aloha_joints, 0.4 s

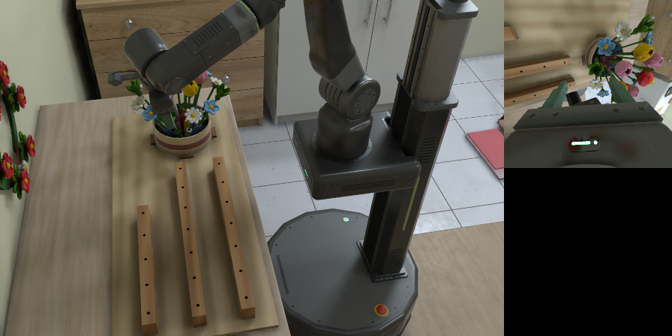R joints -23 30 80 -19 85 27, 523 51 239, -10 -38 -92, 2 -92 38, 80. Torso joints 436. Base. Camera 505 1095 1030, -12 -71 -69, -98 17 0
[-0.396, 0.519, 1.399, -0.323, 1.482, 0.463, 0.73, 0.436, 0.000, 0.000, 0.000]

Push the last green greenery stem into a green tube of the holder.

[-0.460, 0.403, 1.338, -0.105, 1.488, 0.476, 0.73, 0.436, 0.000, 0.000, 0.000]
